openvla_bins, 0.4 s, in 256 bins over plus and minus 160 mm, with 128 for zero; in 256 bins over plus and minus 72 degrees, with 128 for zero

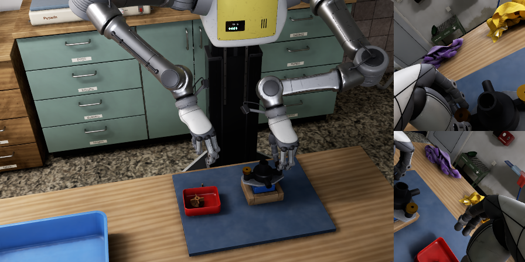R 22 63 1364, 3 80 60, 51 50 -70, 59, tips 12 13 134, 26 88 135, 7 89 135, -11 43 71. L 255 99 1418, 4 80 60, -41 -53 74, 17, tips 16 -32 134, 26 -65 135, 7 -66 135, -11 -47 60. Base. Camera 1061, -3 -80 -59

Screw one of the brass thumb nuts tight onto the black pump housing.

128 128 128 128 128 128 146 128 128 128 128 128 128 128 128 128 128 128 128 128 128 128 129 142 138 6 128 126 127 128 128 128 128 129 127 128 128 128 128 128 128
